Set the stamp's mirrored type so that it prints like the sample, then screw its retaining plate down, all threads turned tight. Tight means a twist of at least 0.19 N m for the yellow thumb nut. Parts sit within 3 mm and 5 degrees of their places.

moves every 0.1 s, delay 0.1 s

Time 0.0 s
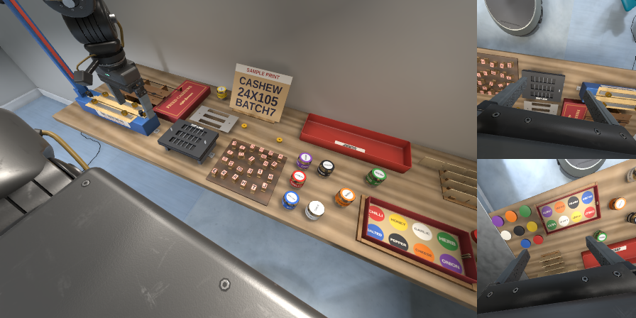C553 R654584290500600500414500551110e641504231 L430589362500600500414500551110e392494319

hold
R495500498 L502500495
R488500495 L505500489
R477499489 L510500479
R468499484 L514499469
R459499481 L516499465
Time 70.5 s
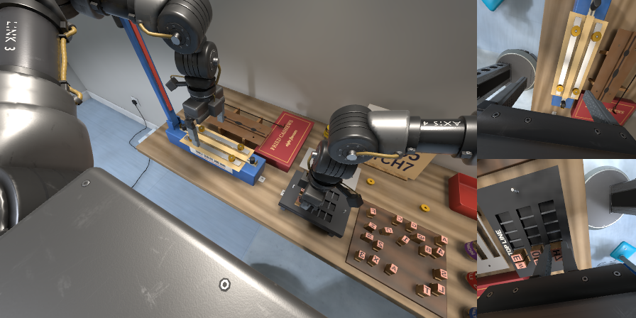C553 R555636312500600500448500415019e603540287 L482604354500600500553500585110e424515352

R500505500
R500504500
R500503500
hold
hold
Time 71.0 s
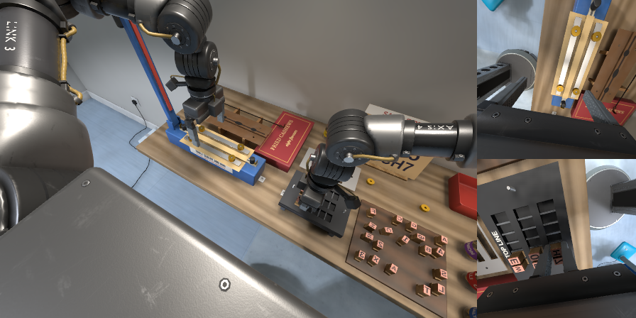C553 R555638312500600500448500415019e603541287 L482604354500600500553500585110e424515352

R500501499500500500510
R500501499500500500508
hold
hold
R500498500
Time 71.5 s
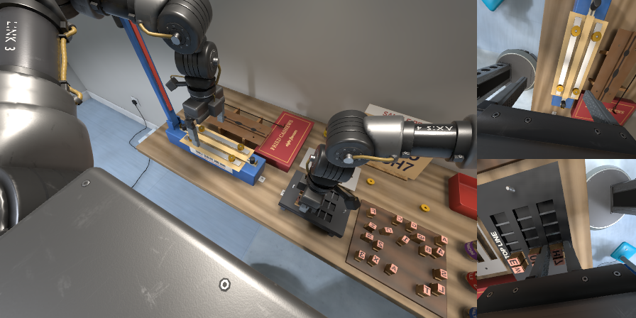C553 R555638311500600500448500415027e603542287 L482604354500600500553500585110e424515352

R500492500
R502485500500499500500
R511481497500495500500
R522482494500489500500
R534490491500478500500
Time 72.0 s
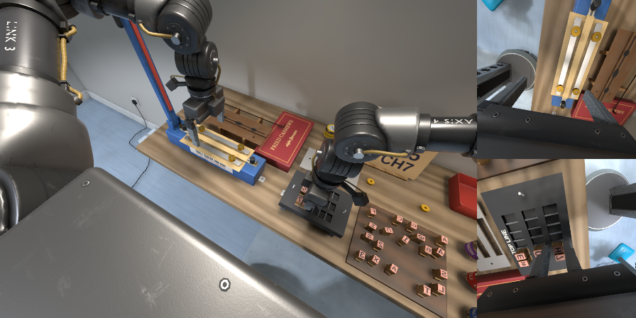C553 R559632310500600500454500411027e608536284 L482604354500600500553500585110e425515352

R543498488500469500500e531488479
R547503487500464500500
R547504488500463500500
R546506488500462500500
R546508488500462500500
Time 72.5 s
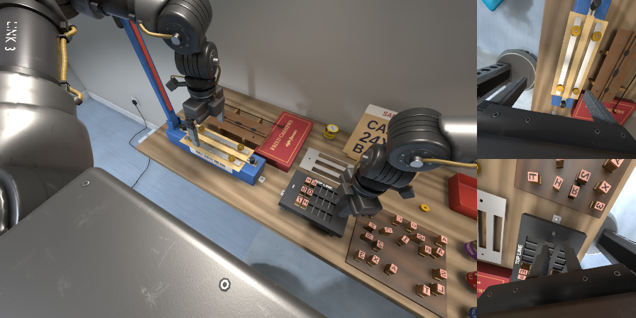C553 R584633304500600500521500402027e624532272 L482604354500600500553500585110e424515352

R544514488500462500500e524501477
R542519489500463499500
R535521491500467499500
R528520493500473500500
R520515495500480500500e512512489
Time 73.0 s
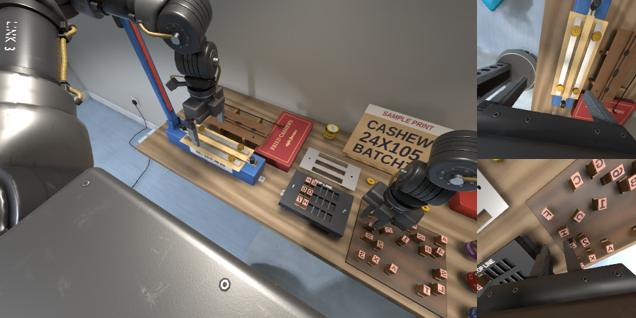C553 R602642300500600500568500427027e634535263 L482604354500600500553500585110e424515352

R513510496500486500500e510514491
R506505498
R502502499500498500500
hold
hold
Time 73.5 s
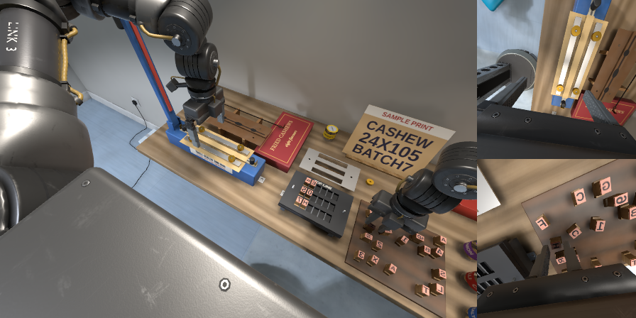C553 R605645298500600500577500436027e637540260 L482605354500600500553500585110e424515352

hold
hold
R500508499
R499516499
R499516500
R500509500500500499473
